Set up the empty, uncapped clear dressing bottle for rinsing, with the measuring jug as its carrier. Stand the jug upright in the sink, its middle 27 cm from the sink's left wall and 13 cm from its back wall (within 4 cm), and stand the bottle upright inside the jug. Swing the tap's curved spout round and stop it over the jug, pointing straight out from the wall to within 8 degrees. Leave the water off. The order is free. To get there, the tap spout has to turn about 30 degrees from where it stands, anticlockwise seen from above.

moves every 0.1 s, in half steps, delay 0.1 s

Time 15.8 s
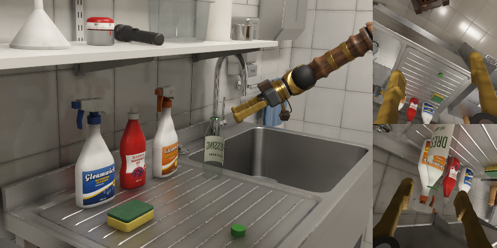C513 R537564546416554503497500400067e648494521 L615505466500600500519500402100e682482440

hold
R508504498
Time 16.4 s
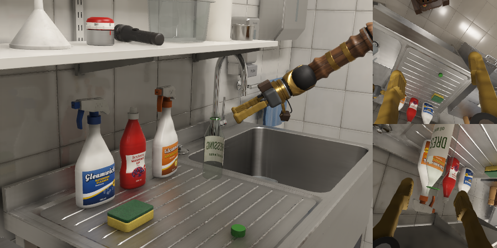C513 R537564546416554503497500400067e648494521 L615505466500600500519500402100e682482440

hold
R496506498500498500497
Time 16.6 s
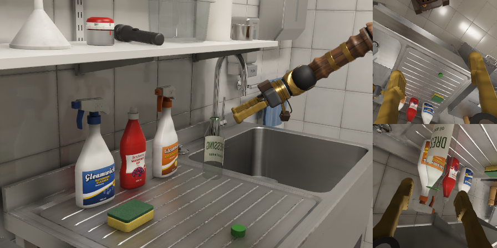C513 R537564546416554503497500400067e648494521 L615505466500600500519500402100e682482440

R483510498500498500494
R464516498
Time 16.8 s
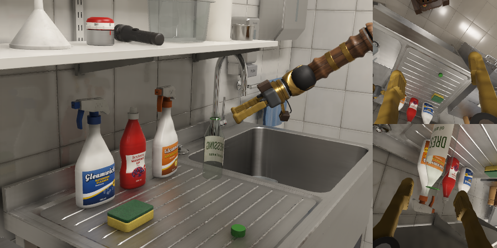C513 R536564546416554502497500400062e648494521 L615505466500600500519500402100e682482440

R451522496499498498497
R446524495e441556588
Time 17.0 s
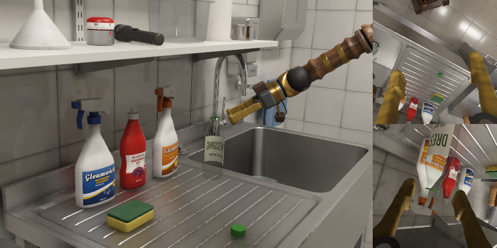C513 R534565546416554502498500400061e646496523 L615505466500600500519500402100e682482440

R449526495e441560613
R460520495
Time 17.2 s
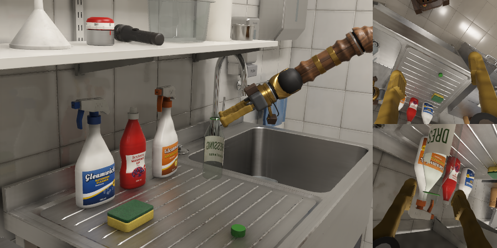C513 R527568545416554501498500400058e642498528 L615505466500600500519500402100e682482440

R472510500e458566654
R489502502501500502500e469560632
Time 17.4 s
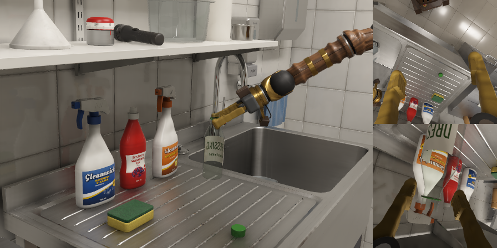C513 R522569545416555502498500400058e639501536 L615505466500600500519500402100e682482440

R503494505500500504497
R515498503
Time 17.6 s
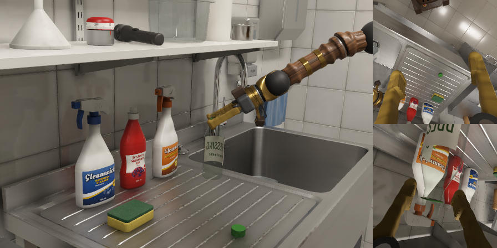C513 R519569546416555502497500400058e638504548 L615505466500600500519500402100e682482440

R518502494501498502460
R519506493501500502460
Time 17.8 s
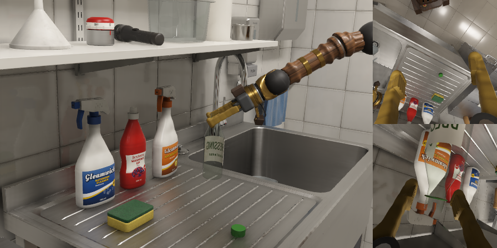C513 R519568546416554502498500400055e638504553 L615505466500600500519500402100e682482440

R519506496500500500460
R518506494501498502473
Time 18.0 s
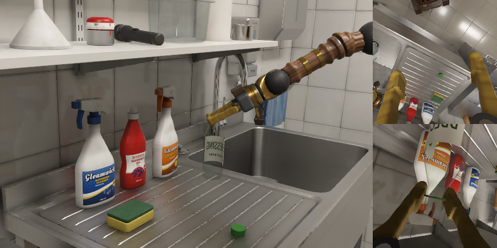C513 R519568546416554502498500400020e638504553 L615505466500600500519500402100e682482440

hold
hold
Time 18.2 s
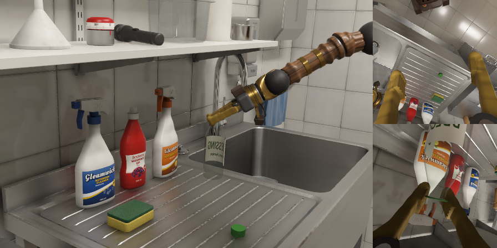C513 R519569546416555502498500400018e638504553 L615505466500600500519500402100e682482440

R519504496
R519496496
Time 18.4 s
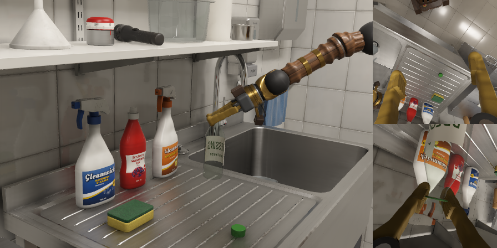C513 R519569546416554502498500400018e638504552 L615505466500600500519500402100e682482440

R519484493
R528470488499500503500
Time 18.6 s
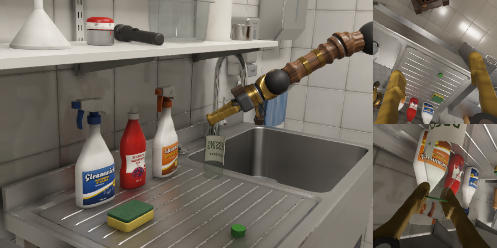C513 R519568546416554502498500400018e638504553 L615505466500600500519500402100e682482440

R538462482
R541466478
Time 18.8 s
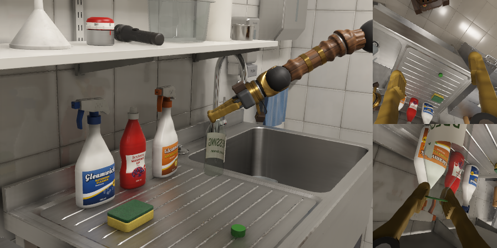C513 R520565545416554501498500400018e639503554 L615505466500600500519500402100e682482440

R537478480
R530492487
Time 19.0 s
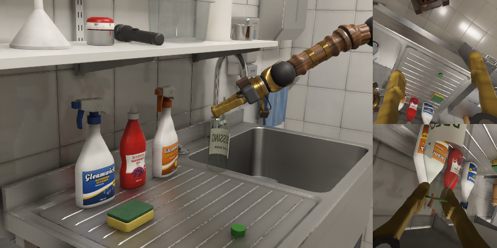C513 R522562544416554501498500400018e641499553 L615505466500600500519500402100e682482440

hold
hold
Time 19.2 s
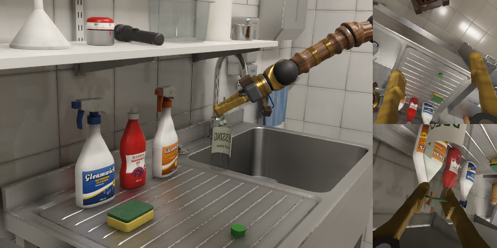C513 R523561543416554501498500400018e642498552 L615505466500600500519500402100e682482440

hold
hold
R524506509500502500500
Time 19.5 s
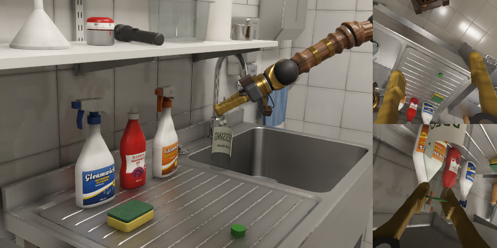C513 R524560543416554501498500400018e643497552 L615505466500600500519500402100e682482440

R536508523e489516509
R553506548501506502500e501506530
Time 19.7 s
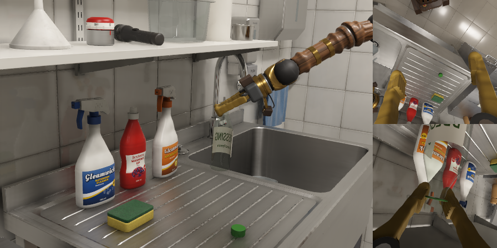C513 R524561544416554502498500400018e643497552 L615505466500600500519500402100e682482440

R568502564502506503500
R585502585499508503500
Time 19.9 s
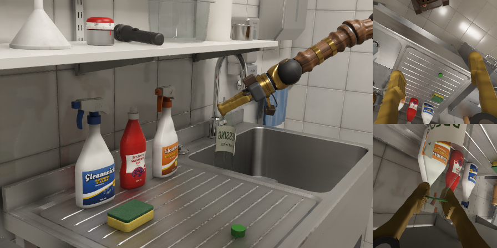C513 R528560547416554503496500400018e645495555 L615505465500600500519500402100e682482440

R594502598499508503500
R597504606501508502500
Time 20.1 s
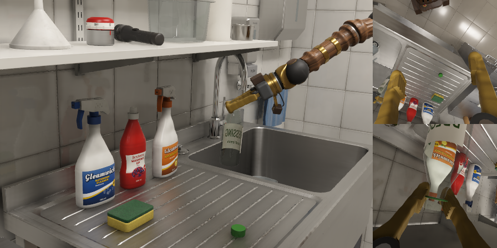C513 R532560552415553504495500400018e649494566 L615505466500600500519500402100e682482440

R595506607501508502500
R590514614502508499500
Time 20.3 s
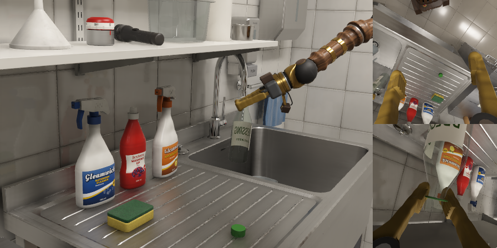C513 R542560563414551506493500400018e656494578 L615505466500600500519500402100e682482440

R583522618502510499500
R575532623502510499500e534538566
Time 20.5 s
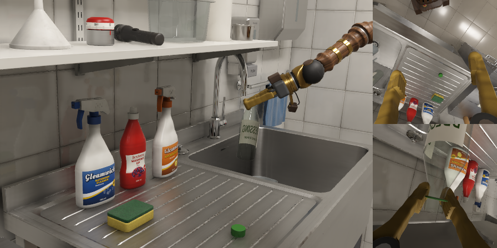C513 R549561572414551508491500400018e663495587 L615505466500600500519500402100e682482440

R565538627502510499500e529546562
R557546629501510497500e522552557
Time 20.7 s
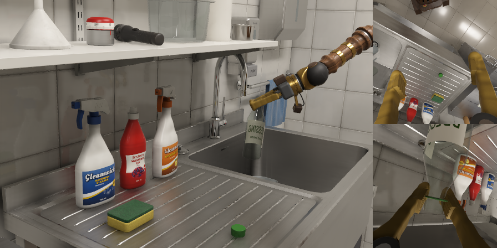C513 R554563579414551510489500401018e669498594 L615505466500600500519500402100e682482440

R551552630501510497500e516552546
R547554628502510499500e508548537
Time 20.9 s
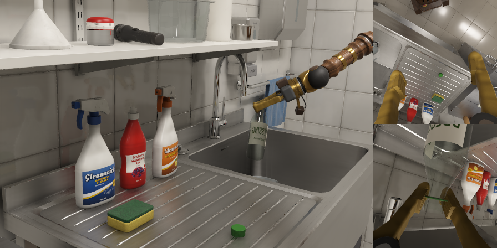C513 R558567590415551512486500401018e675502601 L615505466500600500519500402100e682482440

R544556627508506498500e492530514
R543560621507508496500e479522503
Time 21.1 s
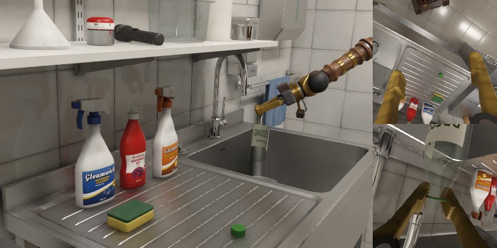C513 R563573603416552514483500401018e678507607 L615505466500600500519500402100e682482440

R540570611500512496500e473530505
R535580586e471556517
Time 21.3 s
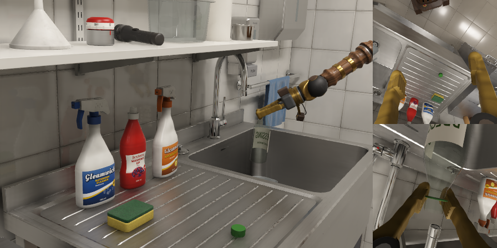C513 R566579614417552517482502402018e680509608 L615505466500600500519500402100e682482440

R528588560497506502500e474578527
R522576533e476578523
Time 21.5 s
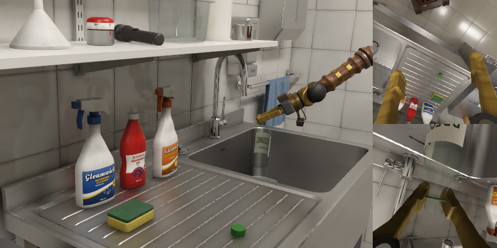C513 R567584619417553518479501402018e681513610 L615505466500600500519500402100e682482440

R516554516e477564516
R513526506e475542505
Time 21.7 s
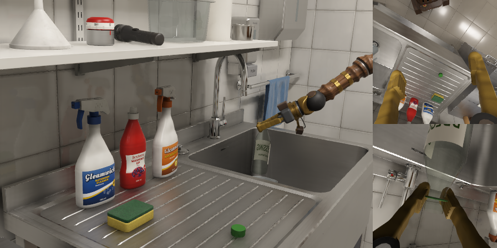C513 R569594623417552519478500402018e681520614 L615505466500600500519500402100e682482440

Re475518496
hold
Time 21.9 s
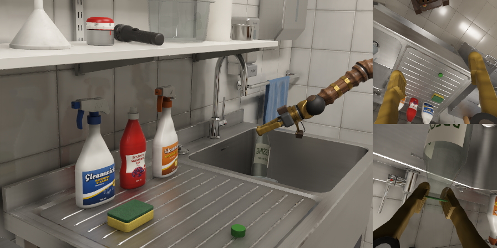C513 R569597623417552519478500402018e681524615 L615505466500600500519500402100e682482440

hold
hold
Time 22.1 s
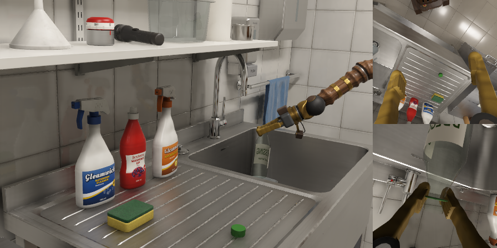C513 R569597624417552519478500402018e681525615 L615505466500600500519500402100e682482440

hold
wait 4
R511504503501500502500
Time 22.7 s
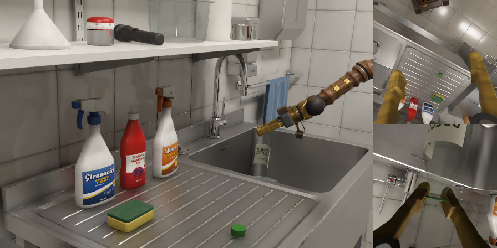C513 R569597623417552519478500402018e681525615 L615505466500600500519500402100e682482441

R513516502
R514540501
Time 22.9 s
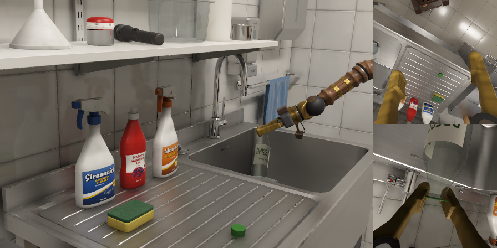C513 R569597623417552519478500402018e681525615 L615505466500600500519500402100e682482441

R514558501
R516570500e469564502
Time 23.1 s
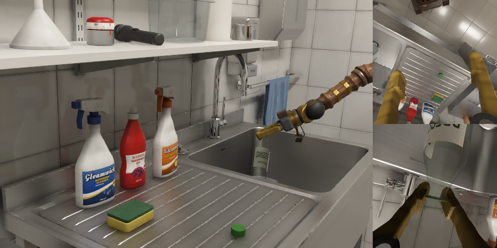C513 R569601623417552519478500402018e681528616 L615505466500600500519500402100e682482441

R516572504500500500500e467562499
R517570506497502502500
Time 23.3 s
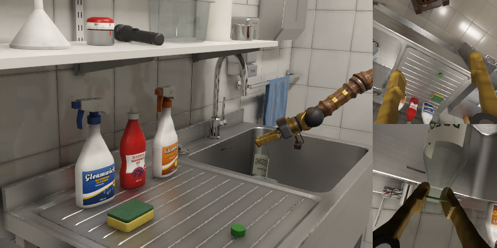C513 R568609623417552519478500402018e680534617 L615505466500600500519500402100e682482441

R527590510501498497500
R513578502500498500500
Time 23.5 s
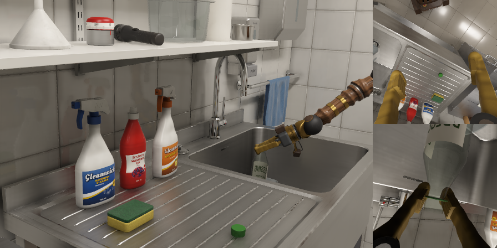C513 R568616623417552519478500403018e679540618 L615505466500600500519500402100e682482440

R507580496500496500500
R499572487
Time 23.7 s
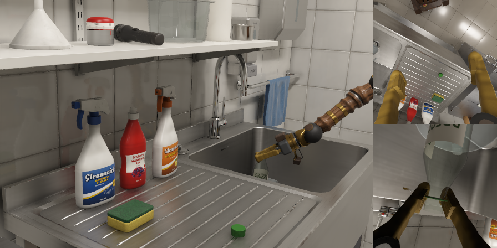C513 R569623624416552519478501402018e679546618 L615505466500600500519500402100e682482440

R503570489
R506552494
